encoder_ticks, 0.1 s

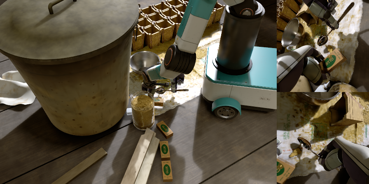R joints 31 4 -71 62 11 -60 152, 279 83 46, -11 61 -78, -1 -79 -62, 0, tips 16 41 121, 25 54 121, 7 55 122, -8 29 64, -17 31 56. L joints 42 33 -73 69 38 -30 -41, 398 177 44, 10 38 -92, -10 92 37, 36, tips 15 -19 122, 24 -71 123, 6 -71 122, -8 -28 65, -16 -31 57. Torso joints 6. Camera 182 1193 1204, 18 -66 -72, -98 -22 -4
2405,2093,1241,2752,2171,1361,3778,0,16,41,121,25,54,121,7,55,122,-8,29,64,-17,31,56,2526,2419,1213,2836,2478,1712,1581,36,15,-19,122,24,-71,123,6,-71,122,-8,-28,65,-16,-31,57,6

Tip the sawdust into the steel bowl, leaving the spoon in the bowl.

2404,2093,1241,2753,2171,1361,3779,0,17,52,116,23,48,120,6,50,120,-8,29,63,-17,31,57,2526,2419,1213,2836,2478,1712,1582,22,16,-30,119,23,-63,122,6,-67,121,-8,-28,63,-16,-31,57,6
